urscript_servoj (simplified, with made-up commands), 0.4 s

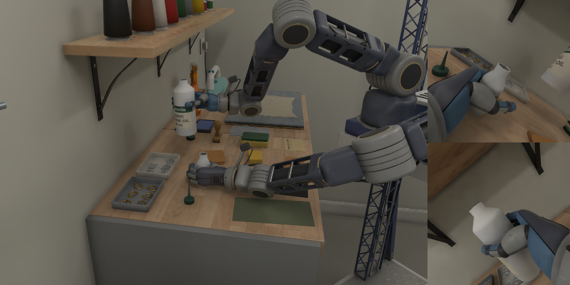R joints 14 62 -39 116 -4 -84 124, 685 -510 204, 99 12 0, 12 -99 0, 51, tips 14 8 104, 17 72 105, 3 72 105, -11 72 102. L joints -6 101 61 73 133 32 -132, 704 -397 42, -12 -98 -13, -99 12 2, 29, tips 14 -9 105, 17 -52 102, 4 -50 99, -10 -57 101. Torso joints 637. Camera 1215 434 542, -52 -76 -40, -83 56 0
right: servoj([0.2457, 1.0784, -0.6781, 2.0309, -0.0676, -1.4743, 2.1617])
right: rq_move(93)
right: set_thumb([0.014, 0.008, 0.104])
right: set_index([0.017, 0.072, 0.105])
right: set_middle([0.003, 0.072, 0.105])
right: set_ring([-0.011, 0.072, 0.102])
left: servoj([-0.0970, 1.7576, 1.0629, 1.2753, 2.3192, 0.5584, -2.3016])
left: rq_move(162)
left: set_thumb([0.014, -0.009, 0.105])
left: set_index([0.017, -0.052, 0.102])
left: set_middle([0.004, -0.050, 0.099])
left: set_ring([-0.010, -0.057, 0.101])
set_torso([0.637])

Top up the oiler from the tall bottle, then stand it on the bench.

right: servoj([0.2459, 1.0775, -0.6789, 2.0313, -0.0686, -1.4738, 2.1620])
right: rq_move(141)
right: set_thumb([0.015, 0.045, 0.095])
right: set_index([0.017, 0.049, 0.102])
right: set_middle([0.004, 0.059, 0.103])
right: set_ring([-0.011, 0.068, 0.102])
left: servoj([-0.0967, 1.7579, 1.0636, 1.2752, 2.3176, 0.5587, -2.3006])
left: rq_move(71)
left: set_thumb([0.015, -0.003, 0.104])
left: set_index([0.018, -0.075, 0.105])
left: set_middle([0.003, -0.074, 0.105])
left: set_ring([-0.010, -0.075, 0.102])
